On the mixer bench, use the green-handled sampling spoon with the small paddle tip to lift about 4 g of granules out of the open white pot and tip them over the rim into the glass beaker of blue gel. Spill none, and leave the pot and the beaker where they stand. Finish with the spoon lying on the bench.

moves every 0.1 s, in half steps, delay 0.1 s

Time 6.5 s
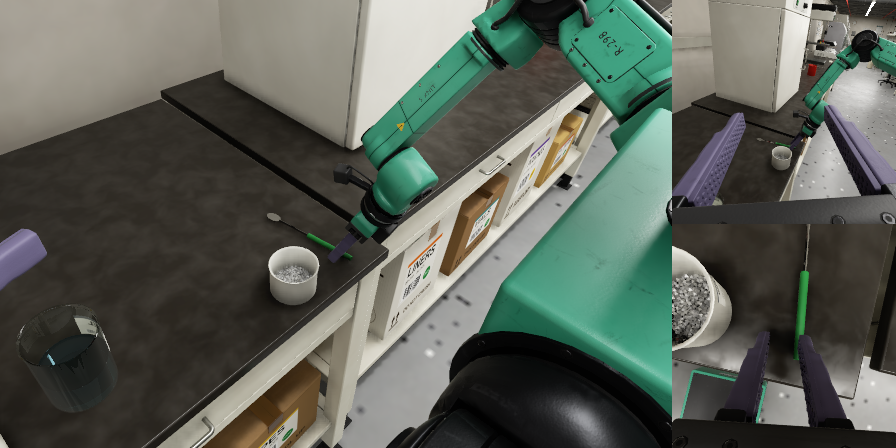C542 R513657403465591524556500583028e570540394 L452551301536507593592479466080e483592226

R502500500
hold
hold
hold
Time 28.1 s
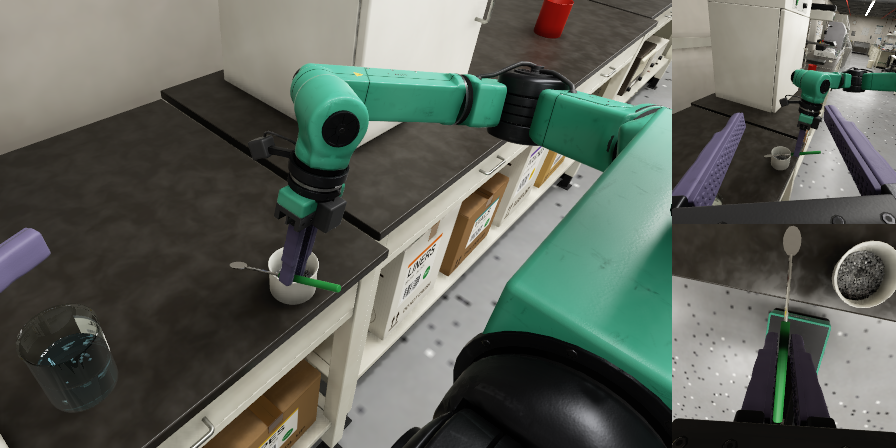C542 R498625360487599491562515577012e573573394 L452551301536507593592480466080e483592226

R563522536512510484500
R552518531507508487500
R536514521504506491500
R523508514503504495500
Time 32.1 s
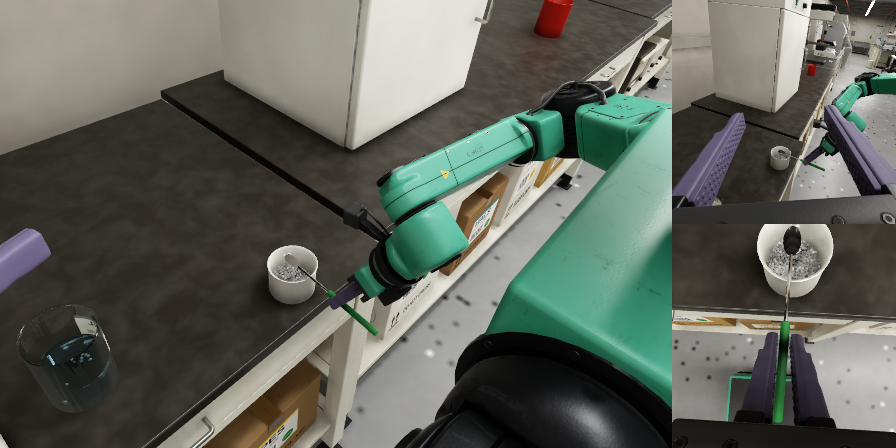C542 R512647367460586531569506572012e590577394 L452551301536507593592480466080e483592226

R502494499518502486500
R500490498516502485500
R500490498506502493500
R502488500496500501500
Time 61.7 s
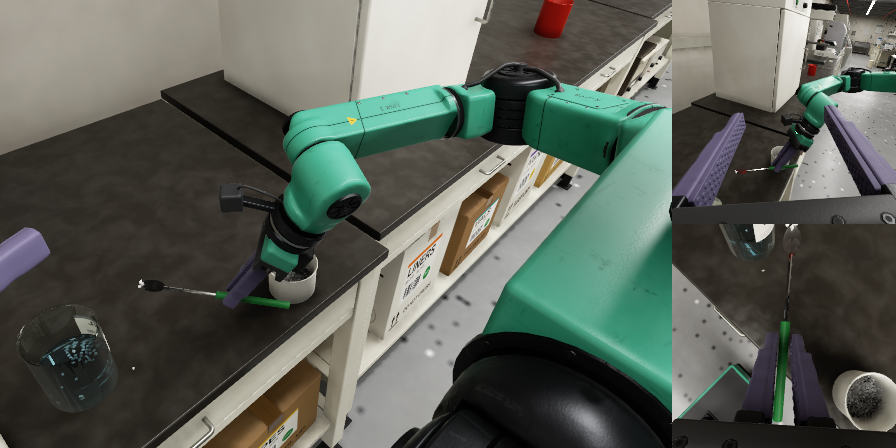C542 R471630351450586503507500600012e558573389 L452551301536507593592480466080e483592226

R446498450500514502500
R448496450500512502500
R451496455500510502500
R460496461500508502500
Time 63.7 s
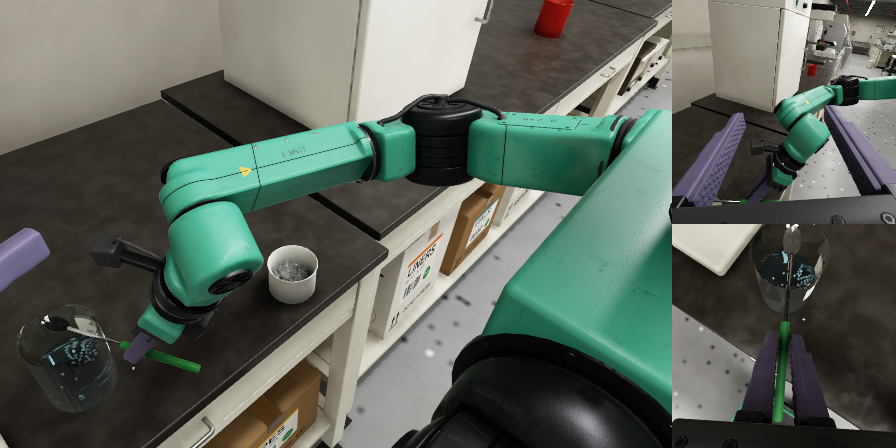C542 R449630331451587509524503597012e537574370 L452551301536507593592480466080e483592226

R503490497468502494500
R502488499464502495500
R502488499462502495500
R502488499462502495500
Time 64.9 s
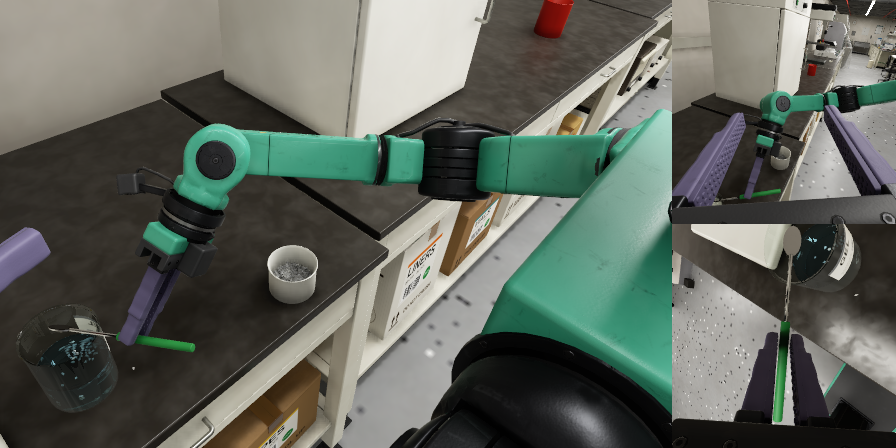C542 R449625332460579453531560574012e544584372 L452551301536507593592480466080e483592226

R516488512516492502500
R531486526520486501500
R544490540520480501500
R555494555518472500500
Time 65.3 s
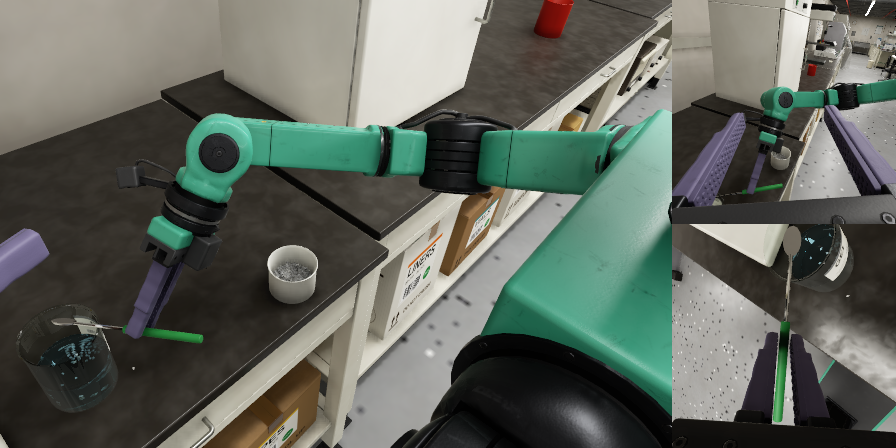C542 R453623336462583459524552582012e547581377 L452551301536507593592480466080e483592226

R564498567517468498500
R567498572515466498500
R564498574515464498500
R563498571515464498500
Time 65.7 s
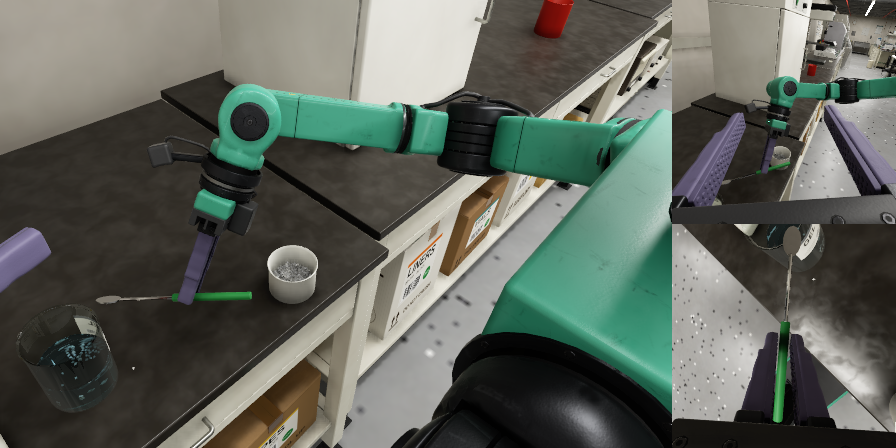C542 R466622350472588462504541591012e555579384 L452551301536507593592480466080e483592226

R561498571517466498500
R558500572517466498500
R558504572517464498500
R557510572517464498500
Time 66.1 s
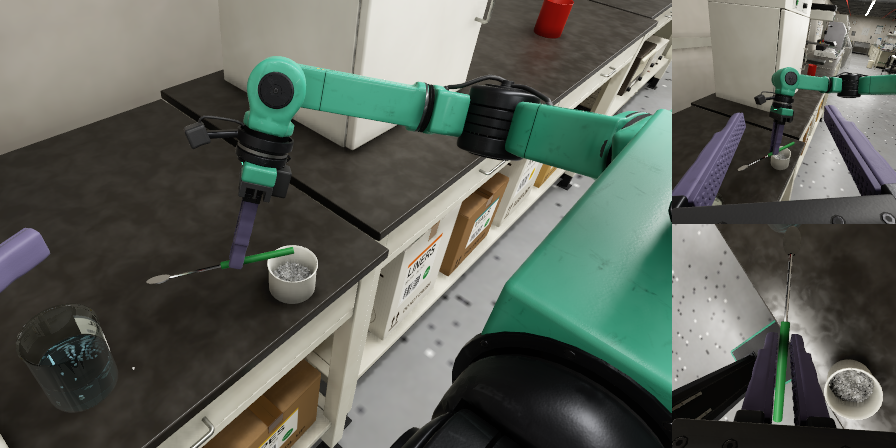C542 R476622364480592467483530594012e560576388 L452551301536507593592480466080e483592226

R553512569517466498500
R549514568517466498500
R548514565517466498500
R548514565517466498500
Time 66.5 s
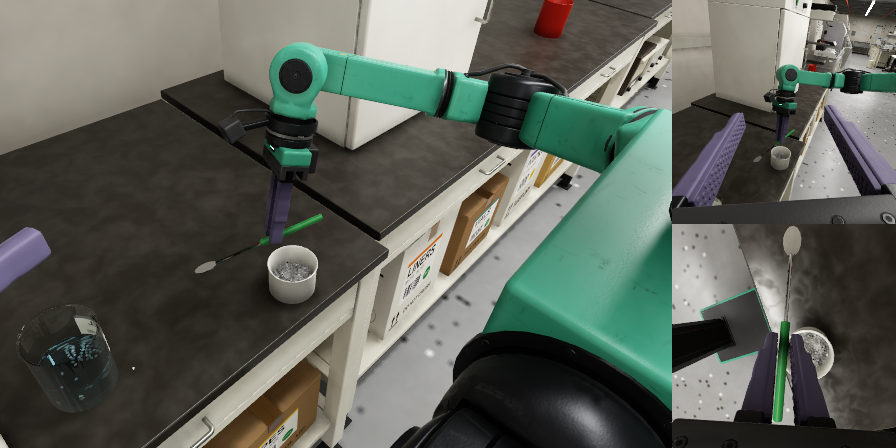C542 R488626381490596475456518588012e567573392 L452551301536507593592480466080e483592226

R546512565517466498500
R544510562517466498500
R543510560515466498500
R541510558516466500500
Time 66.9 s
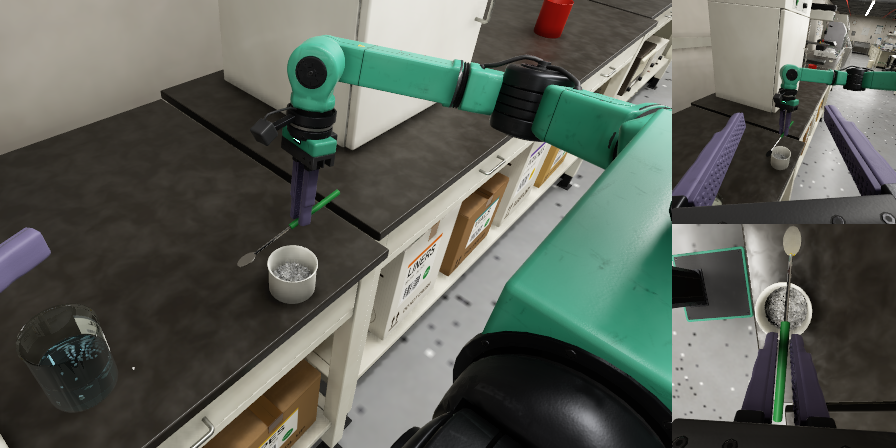C542 R498628394496599486435508575012e572571394 L452551301536507593592480466080e483592226

R538510555516468500500
R534508545515472499500
R526506535511476499500
R517504523508484500500
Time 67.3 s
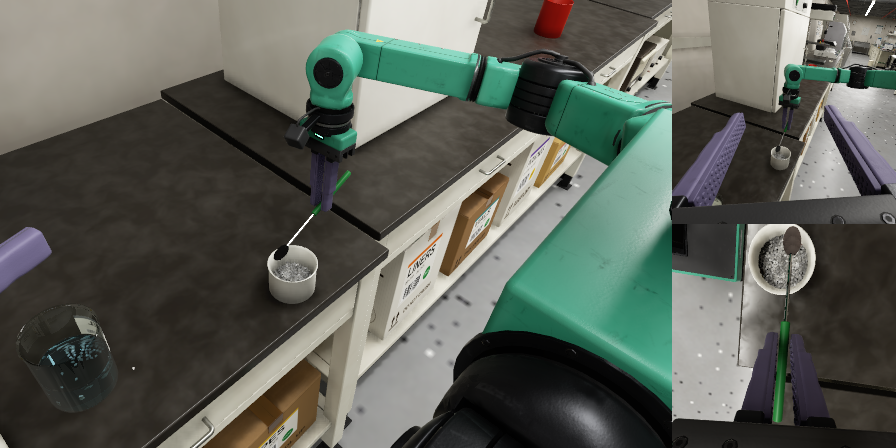C542 R504631405498600495421502561012e577570395 L452551301536507593592480466080e483592226

R511502513504492499500
R507500506502496499500
hold
hold
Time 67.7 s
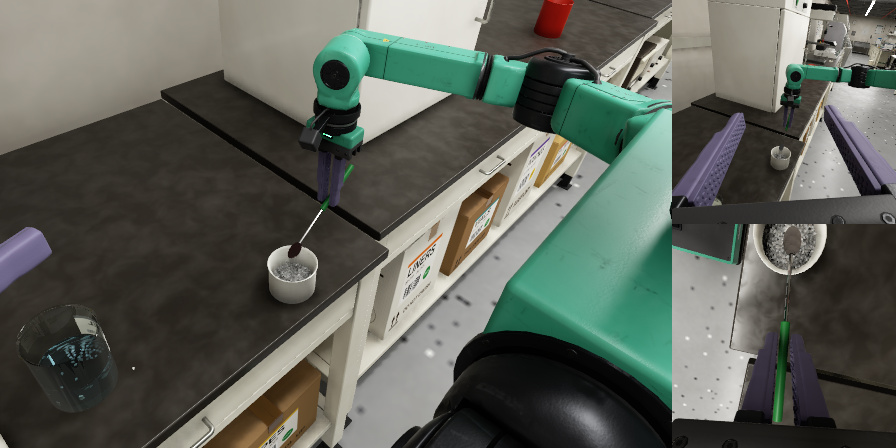C542 R507631408500600499416500554012e578570396 L452551301536507593592480466080e483592226

hold
hold
hold
R502498499
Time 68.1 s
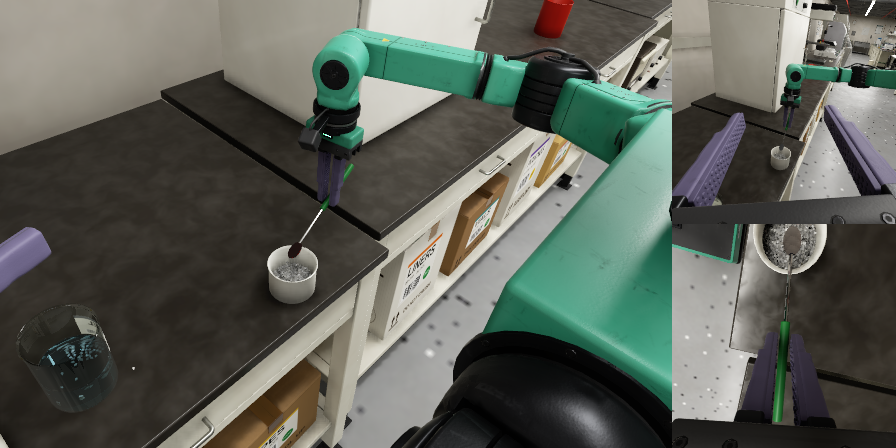C542 R507631408500600499416500554012e578570396 L452551301536507593592480466080e483592226

hold
hold
R501496496505500497500
R501494494512500493500
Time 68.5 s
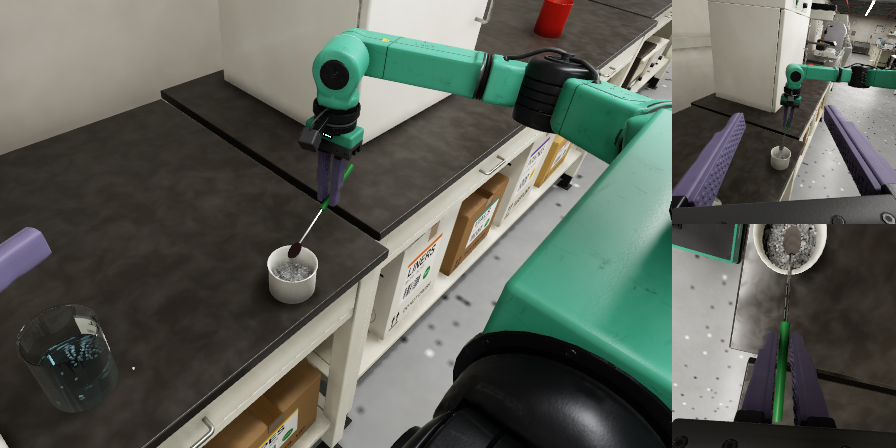C542 R507631408500600499416500554012e578570396 L452551301536507593592480466080e483592226

R499492489522500487500
R497490487529500482500
R494492484532500479500
R492494482532500479500
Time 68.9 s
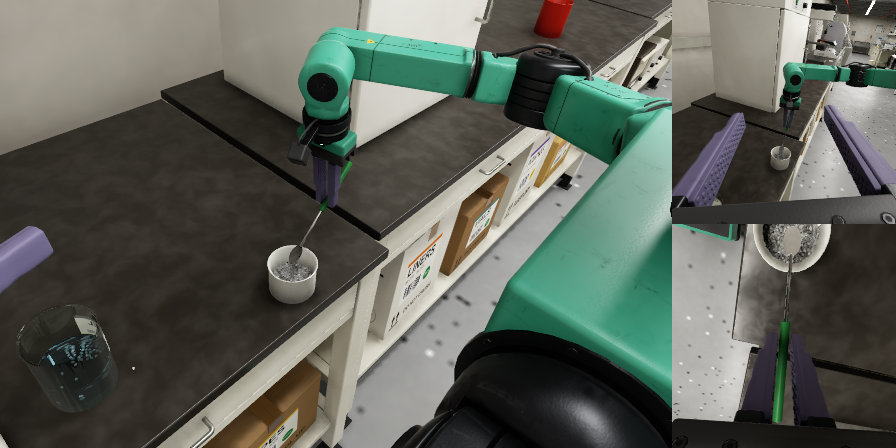C542 R506630406510598516416500554012e570567395 L452551301536507593592480466080e483592226

R493494480532500479500
R493496480532500479500
R493506478530500481500
R489514477527500484500
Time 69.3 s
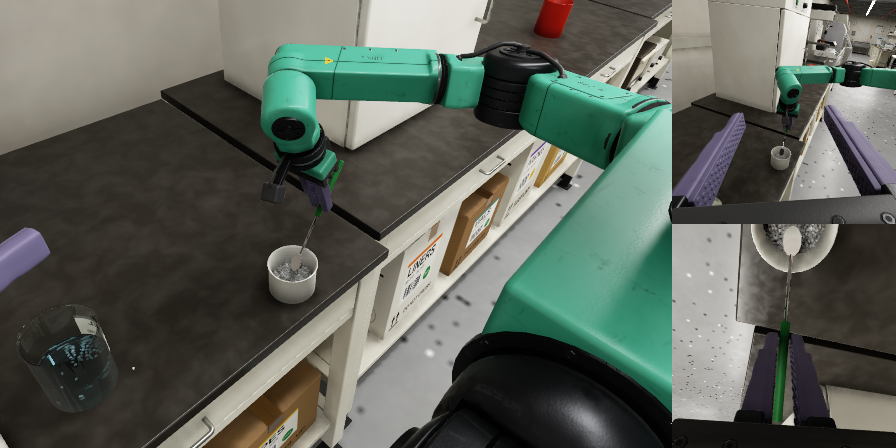C542 R503630402525589539416500554012e558567390 L452551301536507593592480466080e483592226

R489518479524500485500e445498466
R492520482517500490500
R496520491501500502500
R502522499485500511500
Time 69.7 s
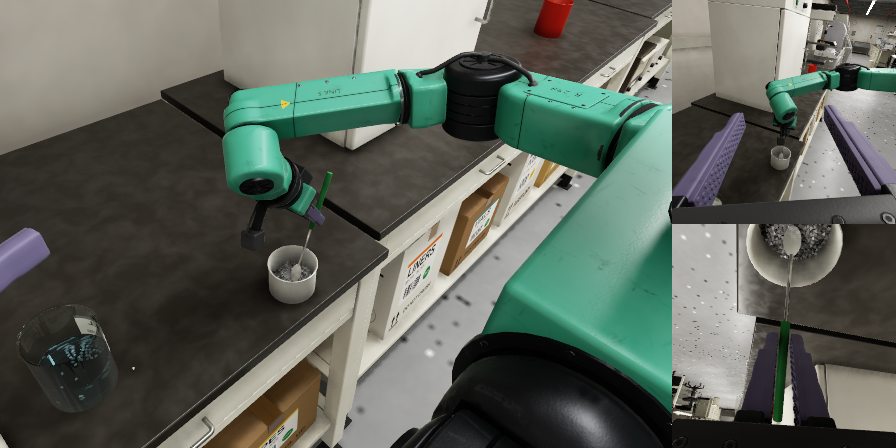C542 R501633398533579551416500554012e549567385 L452551301536507593592480466080e483592226

R507522504473500518500
R509522504468500521500
R506524501468498521500
R500522498469498519500
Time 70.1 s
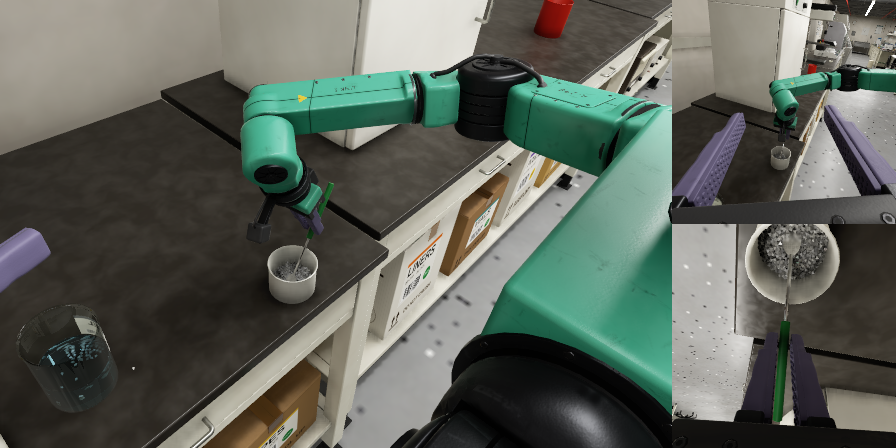C542 R501639398522591535416500554012e559570390 L452551301536507593592480466080e483592226

R502514500470500519500
R506506508470500519500
R512502511470500519500
R515502516468500521500
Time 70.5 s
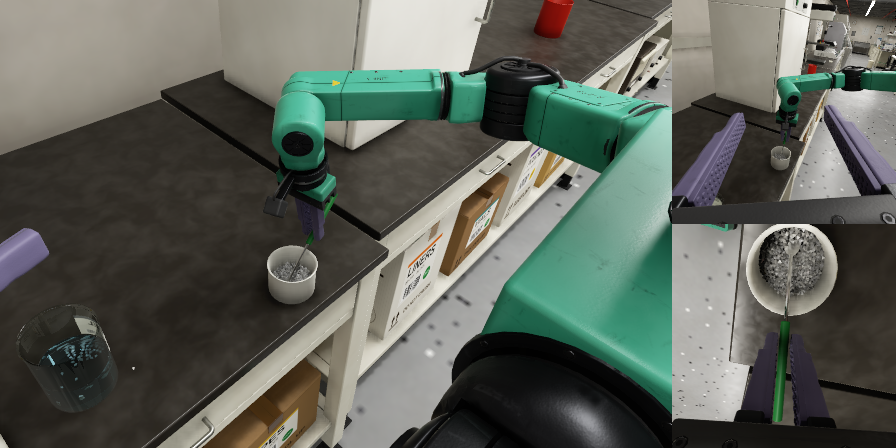C542 R502642399509599513416500554012e570571394 L452551301536507593592479466080e483592226

R513506514468500521500
R511506513468500521500
R508506508473500518500
R505506505480500516500
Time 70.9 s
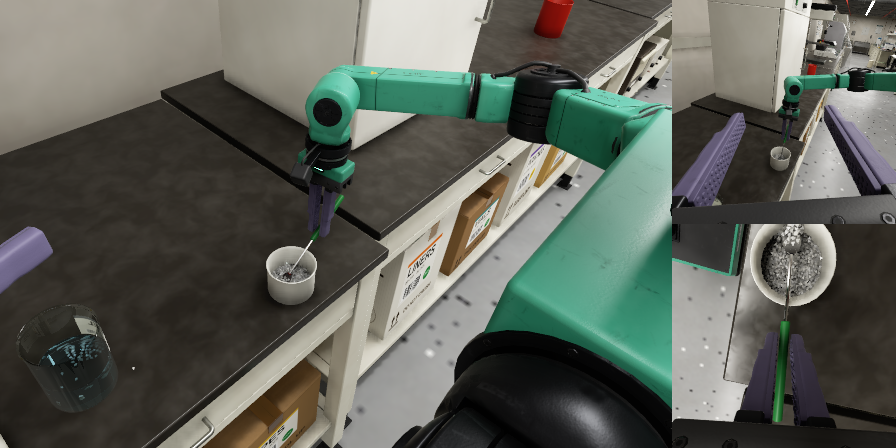C542 R504643402495600492416500554012e577574395 L452551301536507593592480466080e483592226

R505506505485502511500
R509504506488500507500
R510502511490500508500
R513504515487500509500
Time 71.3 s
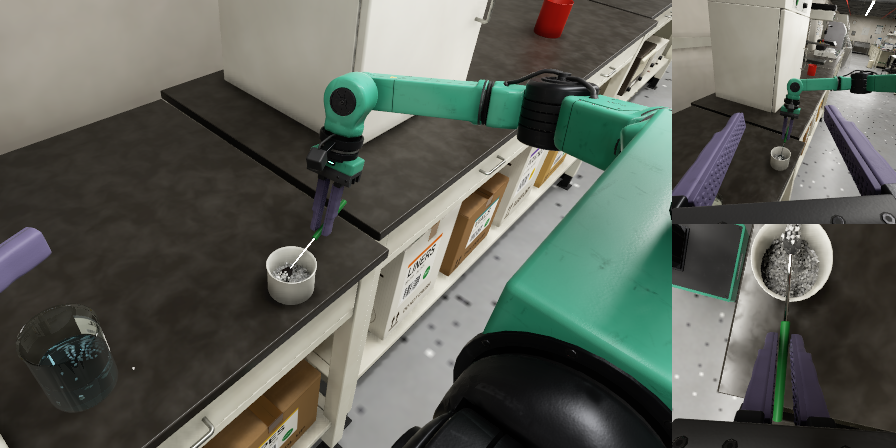C542 R504644403487597480416500554012e581576394 L452551301536507593592480466080e483592226

R514506518481500512500
R512508517476500515500
R509508515473500510500
R508508508472500505500
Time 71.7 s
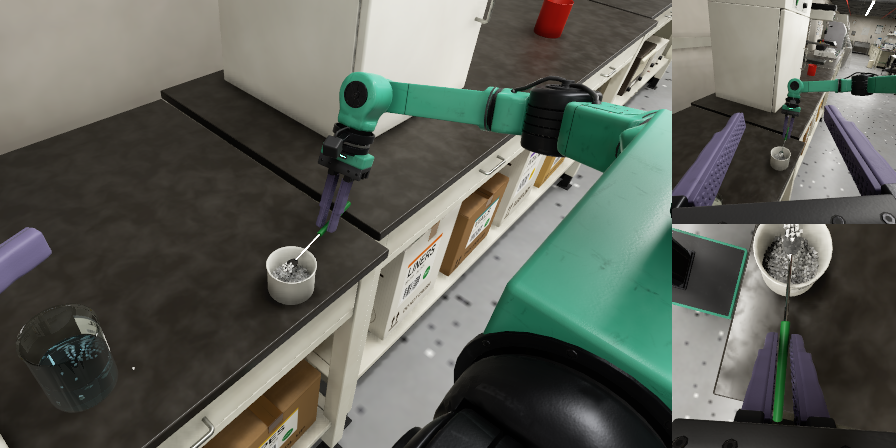C542 R507646407478591464416501554012e581579393 L452551301536507593592480466080e483592226

R503504503479500503500
R502502499489500503500
R501498496503502513500
R502494499513504522500
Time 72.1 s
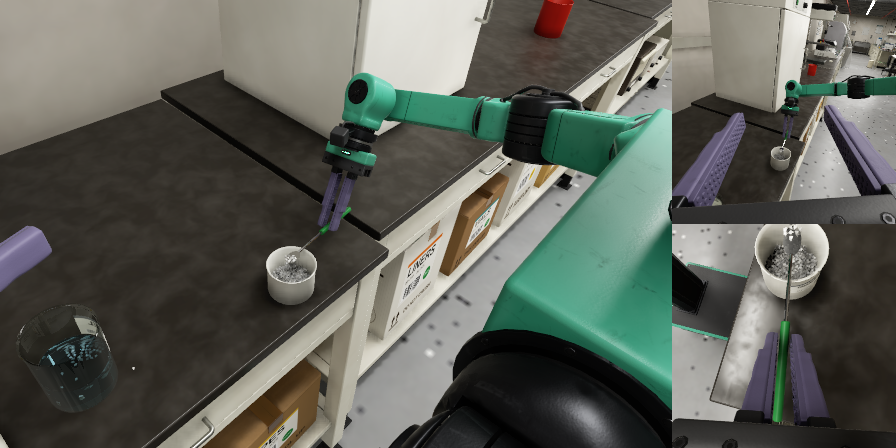C542 R507647408475584452416505554012e579581392 L452551301536507593592479466080e483592226

R504488499510502517500
R506486499503500505500
R502488499498498493500
R498490500497498489500
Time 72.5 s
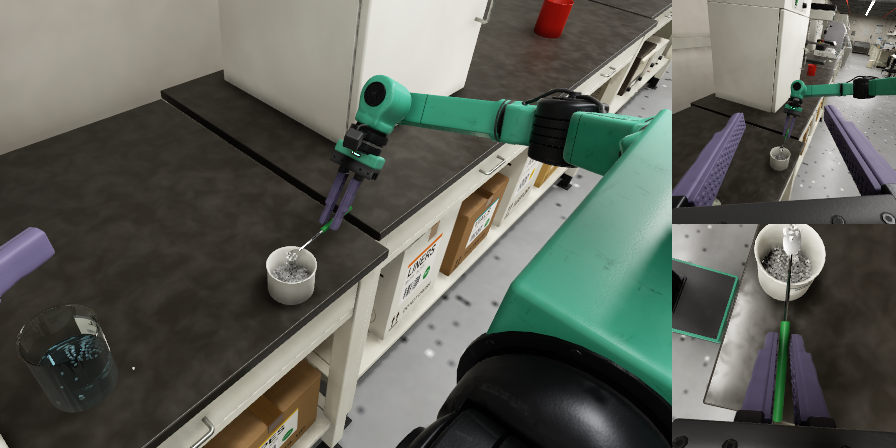C542 R508645408466584458416494555012e585581393 L453551301536507593592480466080e483592226

R498494500496500491500
R502496499
hold
hold
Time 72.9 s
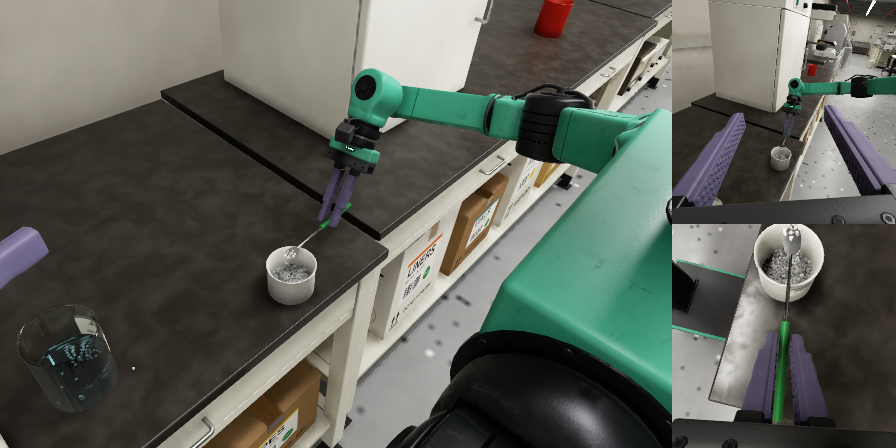C542 R507644408472585456416501554012e582580393 L452551301536507593592479466080e483592226

hold
hold
R499498496
R496494493502502500500
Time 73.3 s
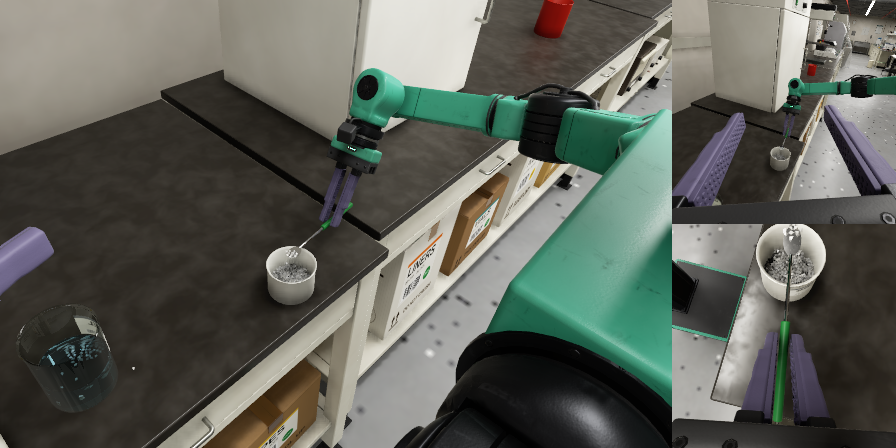C542 R508644408472585456416500554012e582580393 L452551301536507593592480466080e483592226

R495492488502506500500
R494488482500510500500
R490484475498514501500
R483480469498516501500
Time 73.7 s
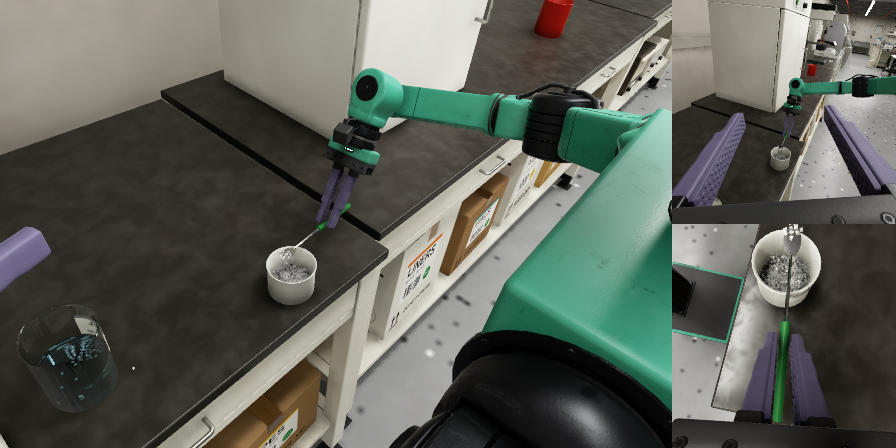C542 R505642405469585458419500559012e585580393 L452551301536507593592480466080e483592226

R478476464500518500500
R474474456500522500500
R472472454500524502500
R471472452500524502500
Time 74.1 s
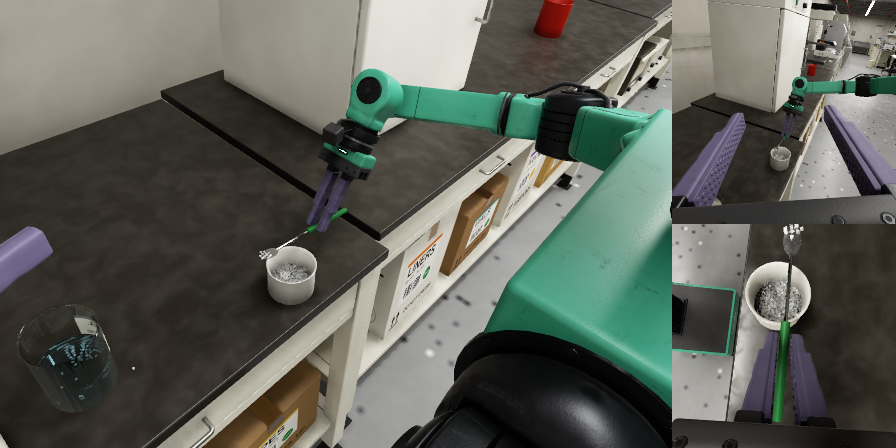C542 R500638397463585463429500570012e590579393 L452551301536507593592480466080e483592226

R469474449498524501500
R467476449498524500500
R466480446500526500500
R464482444500526500500
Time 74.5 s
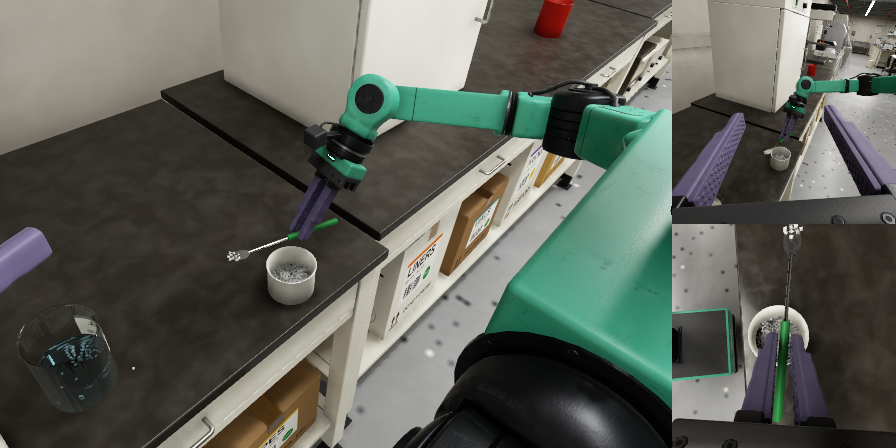C542 R493633386457585470443500582012e590578394 L452551301536507593592480466080e483592226

R462486443500526502500
R461490441500528502500
R459494440500528500500
R458496438500528500500e450512492
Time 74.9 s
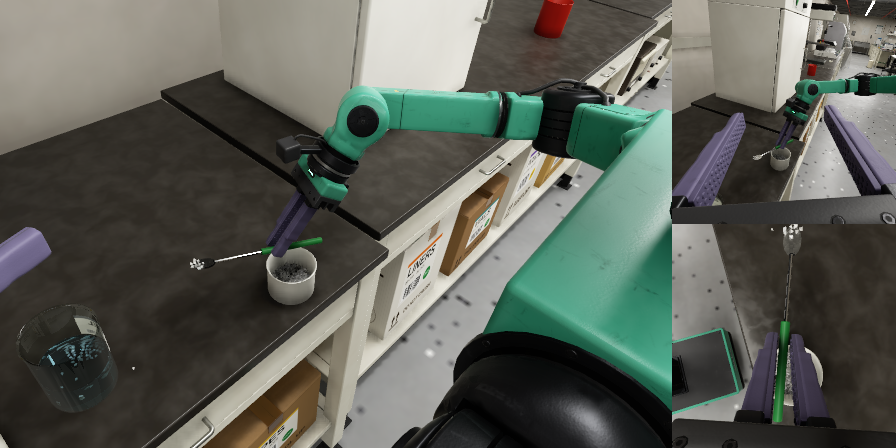C542 R485631375452585478459500591012e586578394 L452551301536507593592480466080e483592226

R456498436500528500500
R452498435500530500500
R450496434500530500500
R450496436500530502500
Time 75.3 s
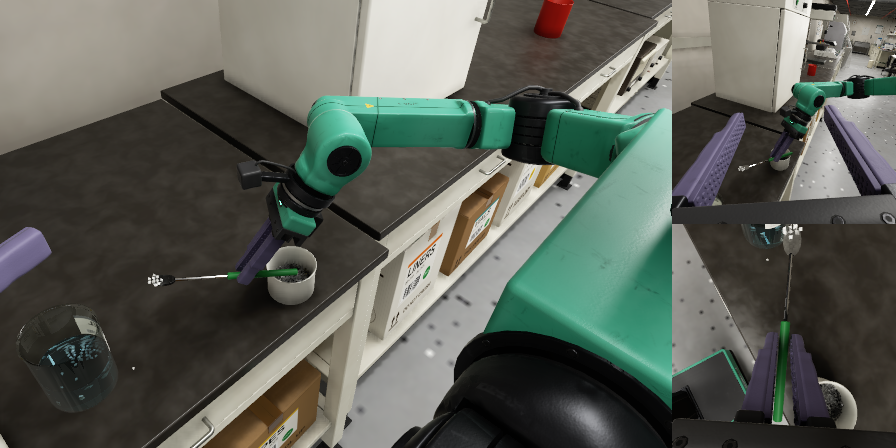C542 R475630362449585489479500598012e574581391 L452551301536507593592480466080e483592226

R450498436500530502500
R448496436500528502500
R449496438500528500500
R453498441500526500500
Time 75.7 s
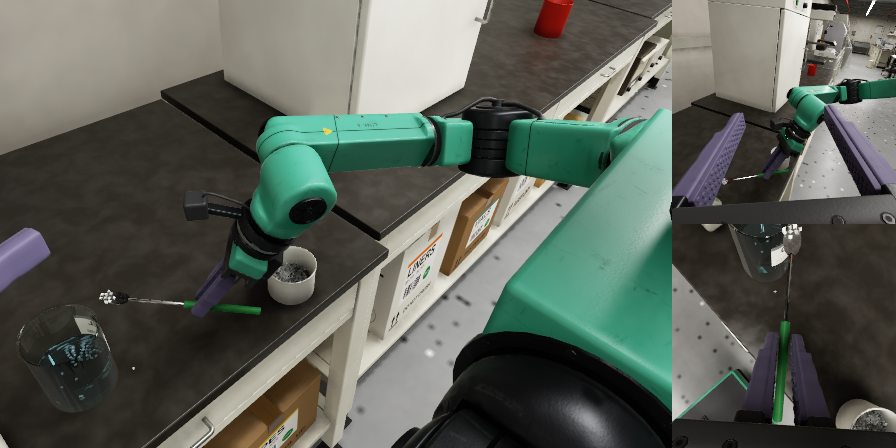C542 R463630347448585500500500600012e557582384 L452551301536507593592480466080e483592226

R459498449500522502500
R465498458500518502500
R473498469500516500500
R479496476500512500500
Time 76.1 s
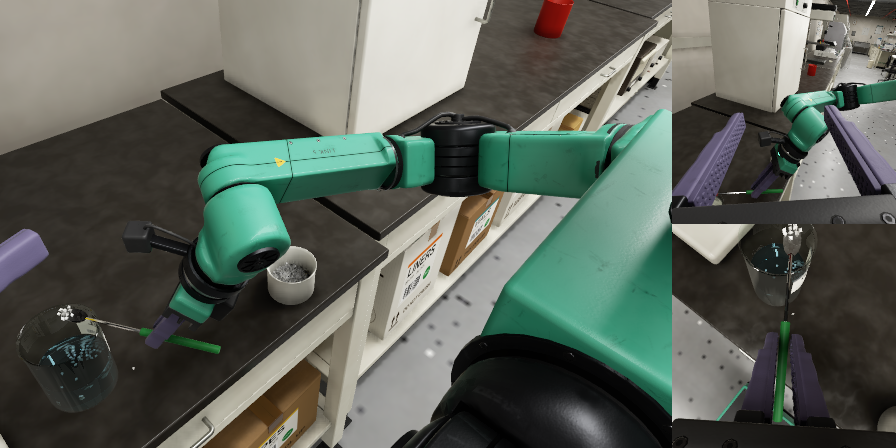C542 R452630335449585509519500598012e541582370 L452551301536507593592480466080e483592226

R488496483500508502500
R492498490500504502500
hold
R502498499
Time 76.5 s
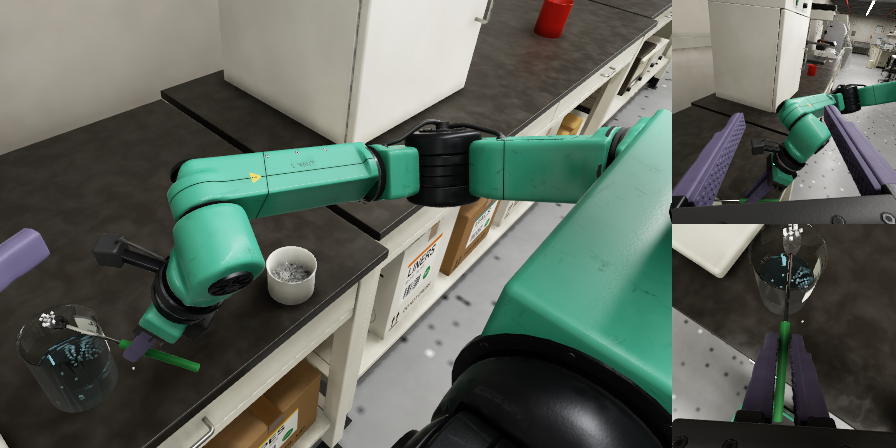C542 R449630332449585512524500597012e539581367 L452551301536507593592480466080e483592226

hold
hold
R502496499494500499500
R502494499486502499500
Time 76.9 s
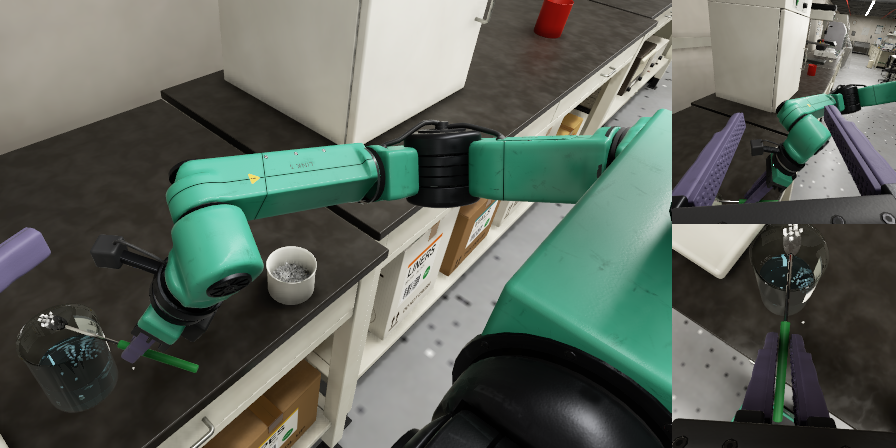C542 R449630332449585512524501597012e539581367 L452551301536507593592480466080e483592226

R504492499476502496500
R505490497467502494500
R504488499462502495500
R502488499462502495500
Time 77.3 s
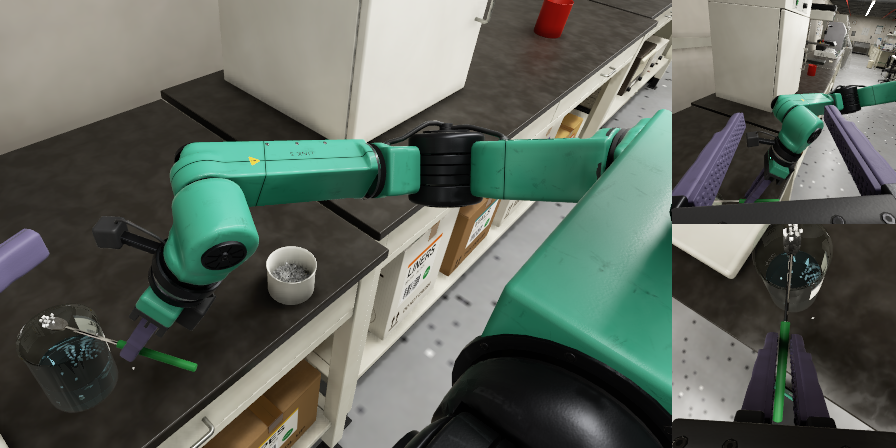C542 R449629331452588498526516595012e540583368 L452551301536507593592480466080e483592226

R502490499462502495500
R502488499462502495500
R504488501462502495500
R503488503462502495500
